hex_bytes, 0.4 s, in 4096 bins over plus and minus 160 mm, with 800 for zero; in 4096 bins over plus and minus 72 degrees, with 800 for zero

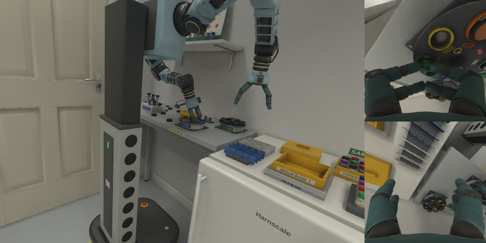R 308 79 760, 4 99 17, -96 -1 28, 112, tips 19 -66 131, 19 66 131, -19 66 131, -19 -66 131. L 107 231 945, 40 91 3, -6 0 100, 13, tips 19 14 109, 19 -15 109, -19 -7 105, -19 6 105. Base. Camera 1130, 3 25 97, 99 -11 0

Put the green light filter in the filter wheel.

7FD7FC8028008008000008008008008008008008008008008008008007D382E7887FC8087F3DB880087F84180073F8748007C581B80083A81B800800800
